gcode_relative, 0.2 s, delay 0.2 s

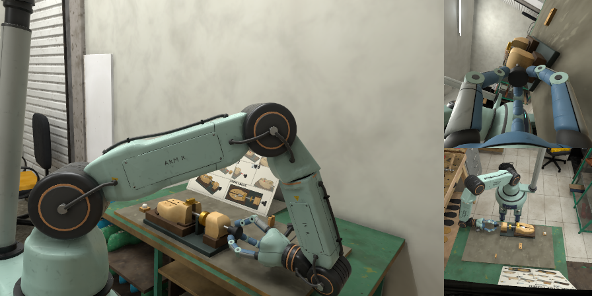R 363 -88 81, 0 100 1, -13 1 -99, 31, tips 0 -24 146, 21 12 146, -19 11 146. Base. Camera -269 -555 465, 75 64 -20, 66 -75 5

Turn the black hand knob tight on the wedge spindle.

G91 G1 X0.2 Y-0.1 Z1.3 A-0.1 B21.5 C0.0 S16.7
